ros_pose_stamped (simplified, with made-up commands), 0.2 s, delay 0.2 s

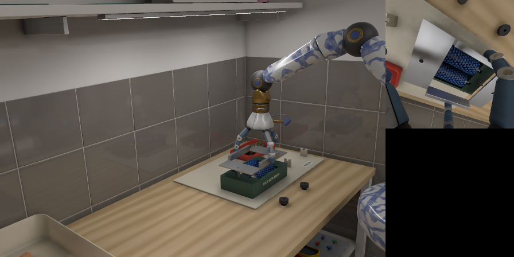R 603 4 117, 1 2 -100, -6 100 2, 142, tips 0 -112 126, 71 36 145, -71 36 144. Base. Camera -128 1042 586, 69 -67 -28, -71 -70 -4
pose: {position: {x: 0.6033, y: 0.0039, z: 0.1172}, orientation: {x: -0.028, y: 1.000, z: 0.011, w: 0.004}}
gripper: {position: 0.1421}
thumb: {thumb_x: 0.0000, thumb_y: -0.1119, thumb_z: 0.1261}
index: {index_x: 0.0707, index_y: 0.0363, index_z: 0.1449}
middle: {middle_x: -0.0713, middle_y: 0.0361, middle_z: 0.1445}
base: {forward: 0.0000, left: 0.0000, turn_left: 0.000}

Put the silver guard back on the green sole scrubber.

pose: {position: {x: 0.6094, y: -0.0120, z: 0.0971}, orientation: {x: -0.029, y: 0.999, z: 0.021, w: 0.007}}
index: {index_x: 0.0348, index_y: 0.0308, index_z: 0.1494}
middle: {middle_x: -0.0395, middle_y: 0.0309, middle_z: 0.1495}
base: {forward: -0.0001, left: 0.0000, turn_left: 0.000}
